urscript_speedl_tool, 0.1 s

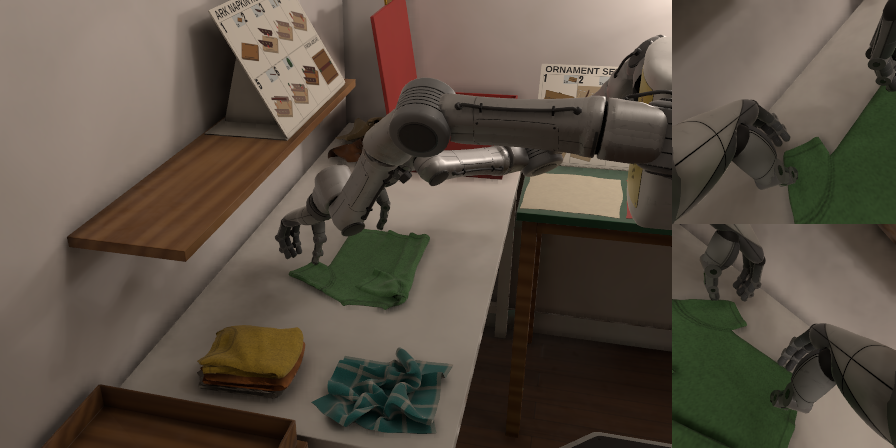R 46 824 1645, -2 100 1, -96 -2 29, 41, tips 14 22 134, 25 79 135, 6 80 136, -11 80 131. L -99 832 1517, -2 100 2, 76 3 -65, 43, tips 14 -21 134, 24 -80 136, 7 -80 135, -11 -81 132. Base. Camera 888, -2 45 89, 100 4 0

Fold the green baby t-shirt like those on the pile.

speedl(in_tool([-0.108, 0.123, 0.051, 0.00, 0.00, 0.00]), a=5) # right
rq_move(155) # right
set_thumb([0.000, 0.000, 0.000]) # right
set_index([0.000, 0.000, 0.000]) # right
set_middle([0.000, 0.000, 0.000]) # right
set_ring([0.000, 0.000, 0.000]) # right
speedl(in_tool([0.019, -0.049, 0.026, 0.00, -0.01, -0.56]), a=5) # left
rq_move(149) # left
set_thumb([0.000, 0.000, 0.000]) # left
set_index([0.000, 0.000, 0.000]) # left
set_middle([0.000, 0.000, 0.000]) # left
set_ring([0.000, 0.000, 0.000]) # left
set_base([0.000, 0.000, 0.00])
